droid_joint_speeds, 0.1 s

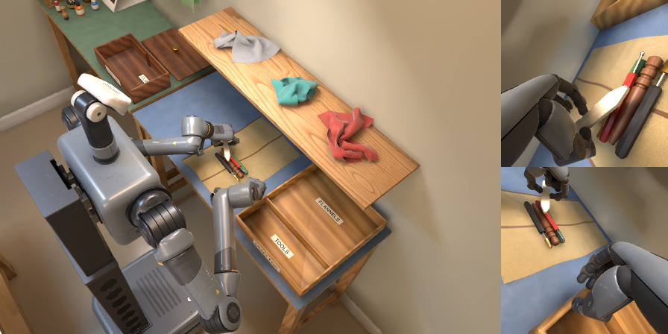R joints -3 56 -30 142 26 -67 30, 423 -160 938, 1 -1 -100, 89 46 0, 23, tips 17 27 124, 25 67 125, 6 67 125, -14 67 121. L joints 2 22 -36 118 -8 -66 17, 521 110 898, 24 18 -96, -89 42 -14, 8, tips 17 -28 108, 25 -62 109, 6 -44 67, -13 -42 60. Torso joints 711. Base. Camera -111 -728 2259, 39 42 -82, 78 -62 5

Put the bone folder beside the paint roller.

[0.00, 0.00, 0.00, 0.00, 0.00, 0.00, 0.00, 0.76, 0.000, 0.000, 0.000, 0.000, 0.000, 0.000, 0.000, 0.000, 0.000, 0.000, 0.000, 0.000, -0.09, -0.33, -0.20, -0.13, -0.69, -0.20, 0.49, 1.00, 0.000, 0.000, 0.000, 0.000, 0.000, 0.000, 0.000, 0.000, 0.000, 0.000, 0.000, 0.000, 0.000, 0.000, 0.000, 0.00]
